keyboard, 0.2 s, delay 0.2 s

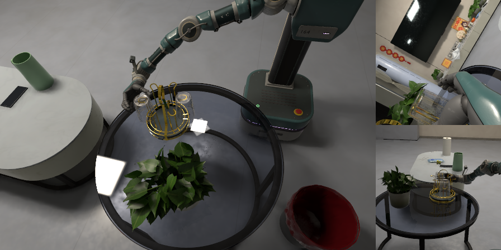R -254 682 582, 59 -18 -79, -80 2 -60, 90, tips 16 -6 124, 21 99 125, 4 99 125, -13 100 122, -28 99 105. Camera 808, -6 83 55, 100 7 0

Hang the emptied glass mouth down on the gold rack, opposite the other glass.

> a12 r28 w17
